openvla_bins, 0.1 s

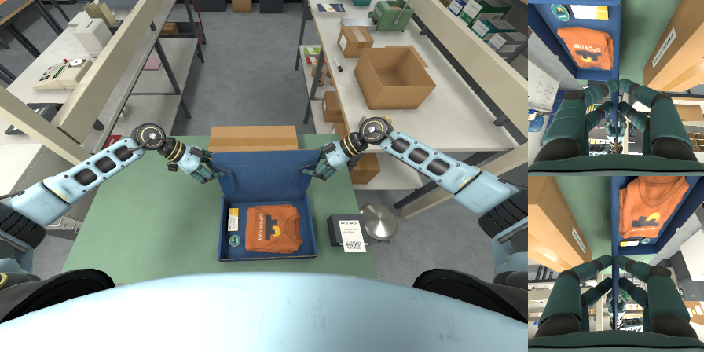R 149 -19 638, -64 43 64, 3 84 -54, 0, tips 19 -11 128, 19 5 127, -19 10 128, -19 -10 128. L -151 -10 633, 64 40 66, -3 -84 54, 0, tips 19 10 129, 19 -3 127, -19 -11 129, -19 10 129. Base. Head 0 60. Camera 803, 0 -50 -87

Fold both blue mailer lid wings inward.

128 128 128 128 128 128 0 128 128 128 128 130 128 128 128 128 128 127 128 128 128 128 128 128 128 16 128 129 128 128 127 129 128 127 128 128 128 128 128 128 128 128 128
